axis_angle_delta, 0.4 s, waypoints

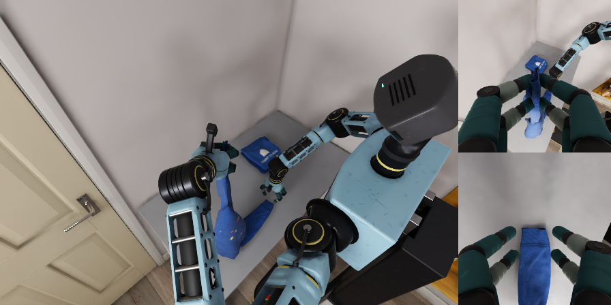R 371 -102 76, -1 0 -100, -99 -10 1, 46, tips 19 -31 131, 19 31 131, -19 31 131, -19 -31 131. L 362 213 661, 38 -73 -57, -89 -46 0, 0, tips 20 9 130, 19 -7 128, -19 -6 128, -19 10 131. Base. Camera 52 480 1146, 47 -44 -76, -70 -72 -2

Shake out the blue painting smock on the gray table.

right position: -0.4 3.0 -4.6; rotation: -0.03 -0.06 1.00 4.8; gripper: 4.6; thumb: 0.0 0.0 0.0; index: 0.0 0.0 0.0; middle: 0.0 0.0 -0.1; ring: 0.0 0.0 0.0
left position: 0.0 0.0 0.0; rotation: -0.22 -0.21 -0.95 0.1; thumb: -0.1 -1.8 -1.0; index: 0.0 2.6 -1.6; middle: 0.0 2.5 -1.6; ring: 0.0 -3.1 -1.9
base: 0.0 0.0 0.0
